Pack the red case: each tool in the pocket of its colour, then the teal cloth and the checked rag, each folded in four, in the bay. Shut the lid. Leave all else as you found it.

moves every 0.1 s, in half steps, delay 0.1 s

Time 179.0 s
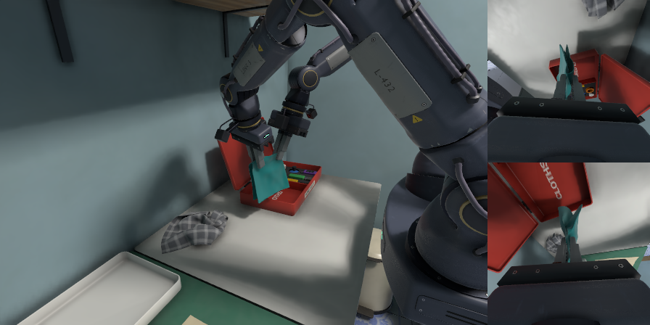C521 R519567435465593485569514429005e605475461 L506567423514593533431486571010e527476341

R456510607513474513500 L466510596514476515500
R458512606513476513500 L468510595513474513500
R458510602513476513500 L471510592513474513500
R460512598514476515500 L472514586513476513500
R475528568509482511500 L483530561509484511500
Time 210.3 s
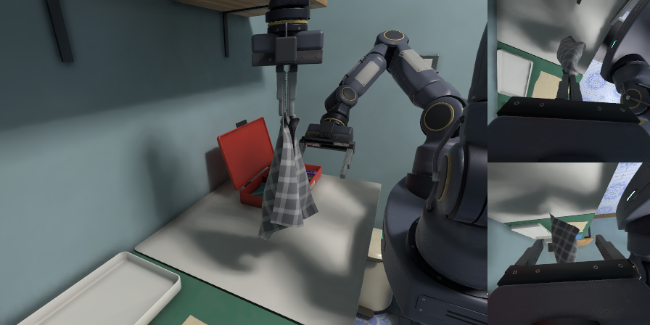C521 R542564396459561433585500448105e619495483 L518522365500600500598500480003e594460349

hold
hold
hold
hold
hold
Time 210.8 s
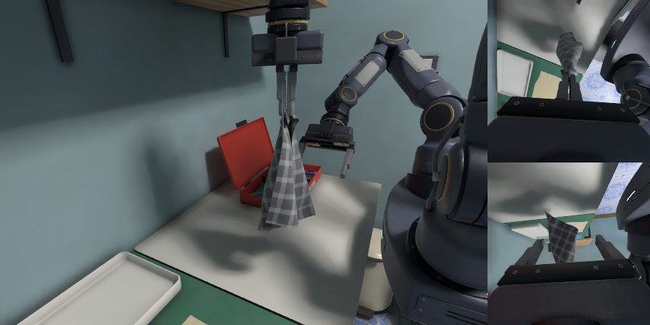C521 R542564396459561433585500448105e619495483 L518522365500600500598500480003e594460349

hold
hold
hold
hold
hold
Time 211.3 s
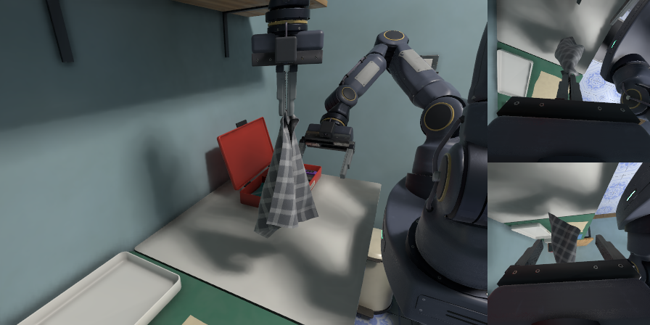C521 R542564396459561433585500448105e619495483 L518522365500600500598500480003e594460349

hold
hold
hold
hold
hold
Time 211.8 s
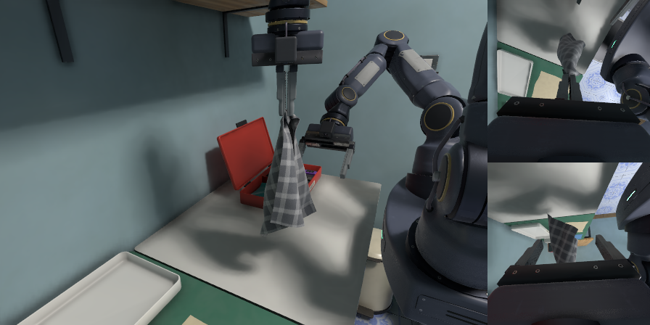C521 R542564396459561433585500448105e619495483 L518522365500600500598500480003e594460349

hold
hold
hold
hold
hold
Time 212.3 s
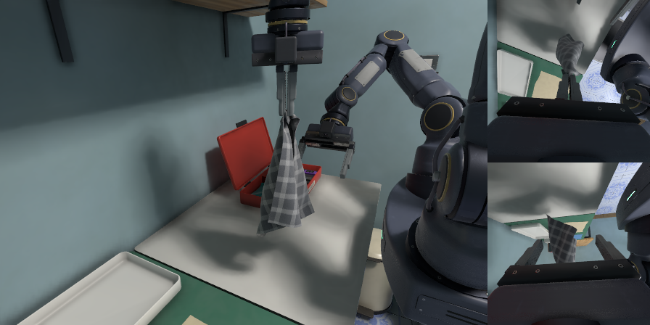C521 R542564396459561433585500448105e619495483 L518522365500600500598500480003e594460349

hold
hold
hold
hold
hold
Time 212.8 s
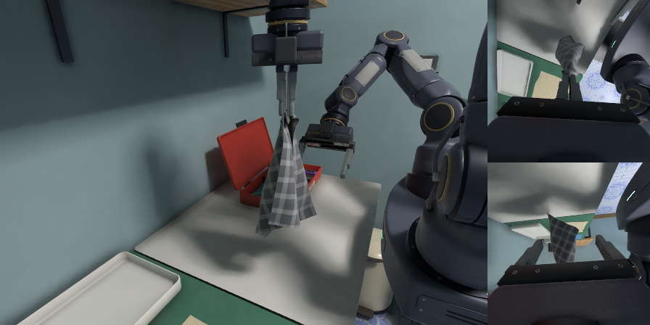C521 R542564396459561433585500448105e619495483 L518522365500600500598500480003e594460349

hold
hold
hold
hold
hold
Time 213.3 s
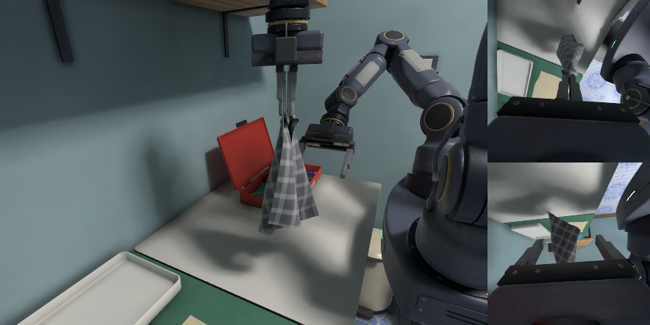C521 R542564396459561433585500448105e619495483 L518522365500600500598500480003e594460349

hold
hold
hold
hold
hold
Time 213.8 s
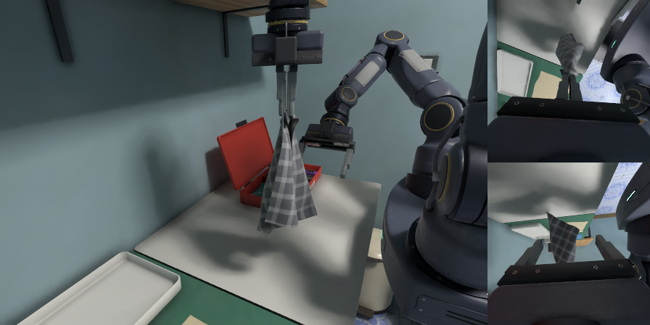C521 R542564396459561433585500448105e619495483 L518522365500600500598500480003e594460349

hold
hold
hold
hold
hold
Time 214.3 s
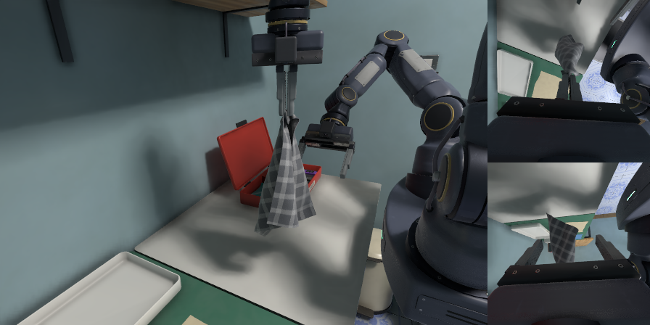C521 R542564396459561433585500448105e619495483 L518522365500600500598500480003e594460349

hold
hold
hold
hold
hold
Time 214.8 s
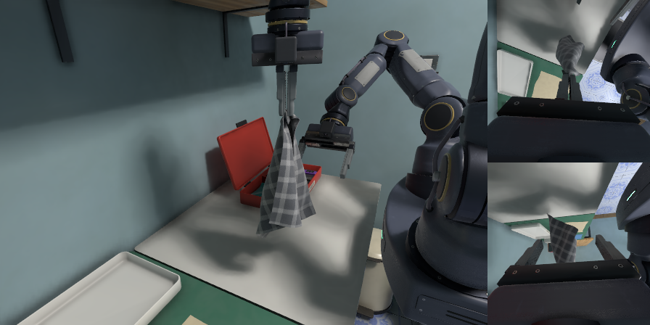C521 R542564396459561433585500448105e619495483 L518522365500600500598500480003e594460349

hold
hold
hold
hold
hold
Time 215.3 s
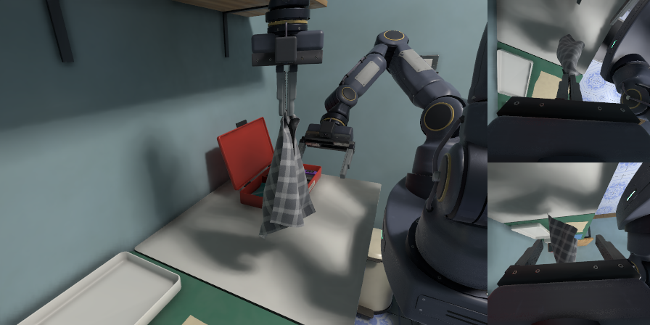C521 R542564396459561433585500448105e619495483 L518522365500600500598500480003e594460349

hold
hold
hold
hold
hold
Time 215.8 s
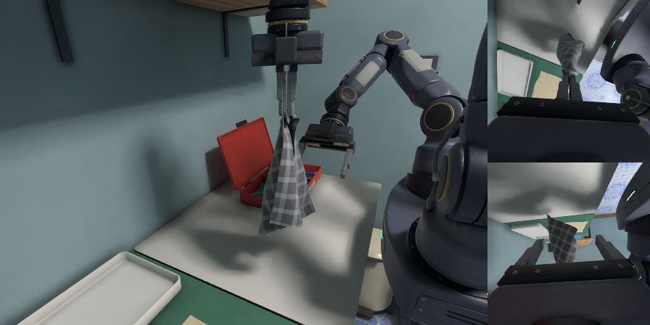C521 R542564396459561433585500448105e619495483 L518522365500600500598500480003e594460349

hold
hold
hold
hold
hold
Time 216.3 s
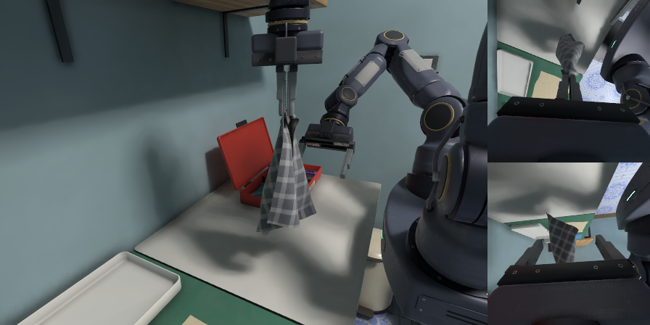C521 R542564396459561433585500448105e619495483 L518522365500600500598500480003e594460349

hold
hold
hold
hold
hold
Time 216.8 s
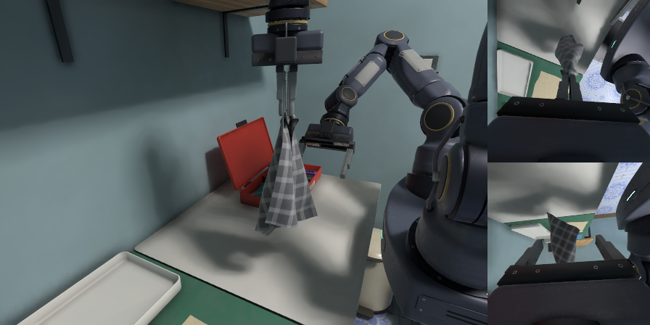C521 R542564396459561433585500448105e619495483 L518522365500600500598500480003e594460349

hold
hold
R482508497495496503460 L502486499
R462518495488492507460 L502472499
R439530494480488509460 L500466500
